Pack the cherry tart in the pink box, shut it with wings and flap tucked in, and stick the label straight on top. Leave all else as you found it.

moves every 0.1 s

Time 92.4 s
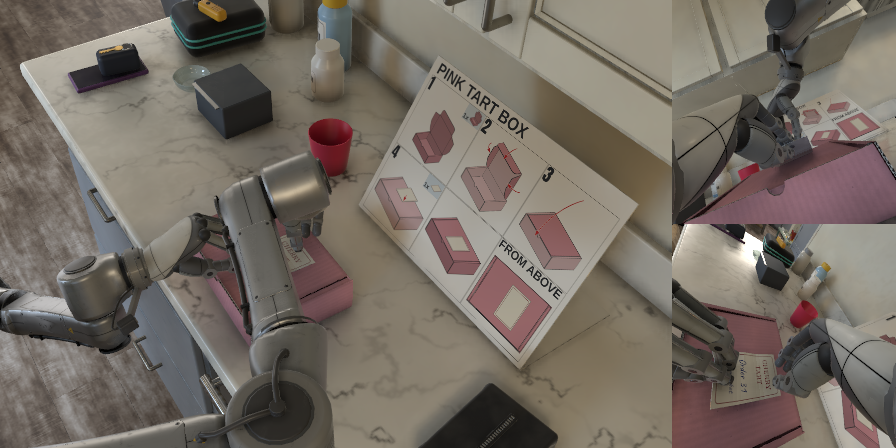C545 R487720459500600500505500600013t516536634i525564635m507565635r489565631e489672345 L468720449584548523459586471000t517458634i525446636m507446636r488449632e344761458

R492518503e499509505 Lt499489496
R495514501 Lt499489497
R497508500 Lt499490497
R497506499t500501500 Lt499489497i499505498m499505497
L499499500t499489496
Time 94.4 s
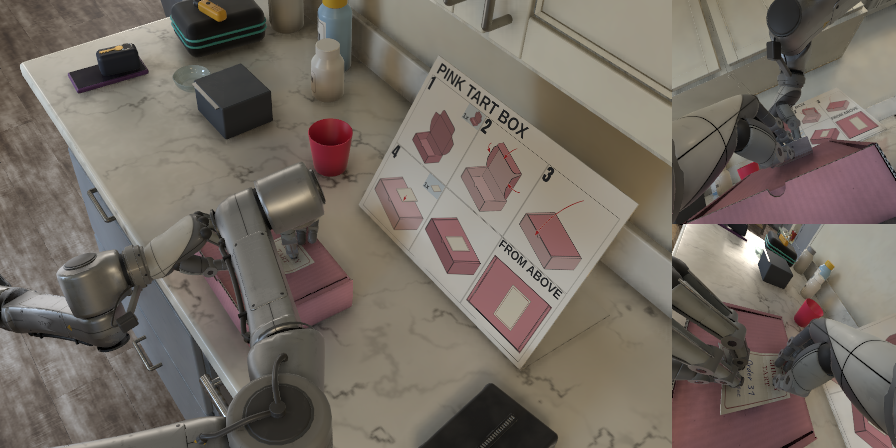C545 R485724460501600500505500600012t516536635i525564636m507565635r489565631e488674346 L468720449583551523456585470000t517459635i526445636m507445636r488449632e345761458

R497505499 L503497502497500506500t500501500i500498500m500499500r500498500
L503498502496500506500t500502500i500499500m500498500r500498500
R497505499 L502499502495500506500t499504500i500497500m500496500r500496500
L501500501495500507500t499508499i500491500m500491500r500490500
R496505498 L501499501496500508500t499510499i500490500m500491500
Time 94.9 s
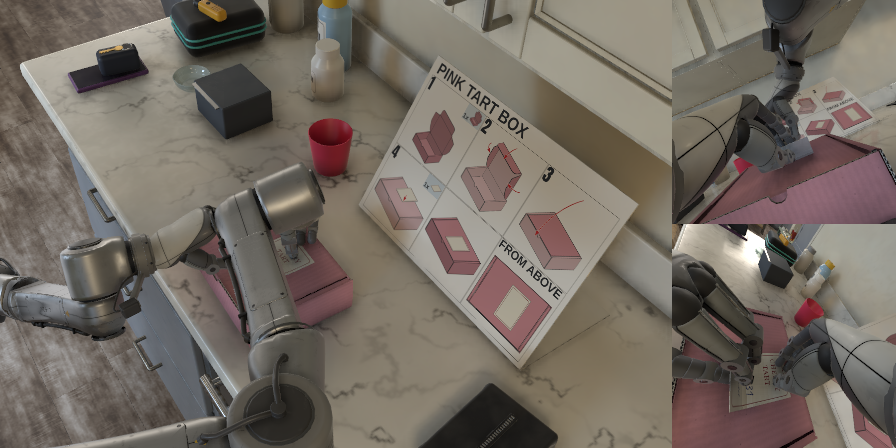C545 R485724459501600500505500600012t516537634i524565635m507565635r489565631e488674346 L469720450576562518447576464011t516465634i526438636m507437636r488440631e350757461

L502499502496500507500t499509499r500492500
Ri501500500 L501500502496499506500i499497500r500494500
R497505499t500499500 L500501502497499505500t499505500
Ri501500501 L500501501
R496505499t500498500 L500500501499500502500t500502501
